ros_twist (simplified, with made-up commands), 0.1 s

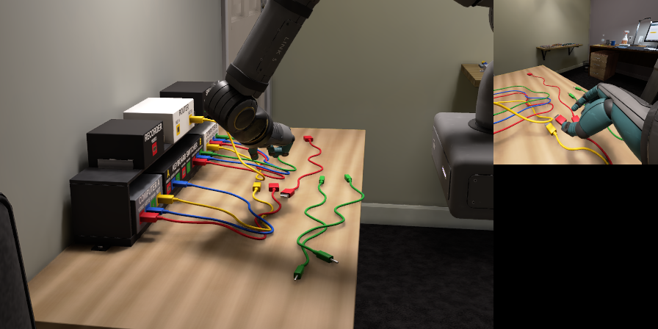R 457 -154 847, 33 -64 -70, -88 -47 0, 15, tips 13 20 104, 13 59 105, 6 36 62. Base. Camera 283 1009 1165, 17 -95 -28, -98 -17 -1

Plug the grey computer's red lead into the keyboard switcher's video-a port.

twist: {linear: {x: -0.041, y: 0.005, z: -0.009}, angular: {x: 0.00, y: 0.00, z: -0.62}}
gripper: {position: 0.015}
thumb: {thumb_x: 0.000, thumb_y: 0.000, thumb_z: 0.000}
index: {index_x: 0.000, index_y: 0.000, index_z: 0.000}
middle: {middle_x: 0.000, middle_y: 0.000, middle_z: 0.000}
cmd_vel: {linear: {x: 0.000, y: 0.000}, angular: {z: 0.00}}
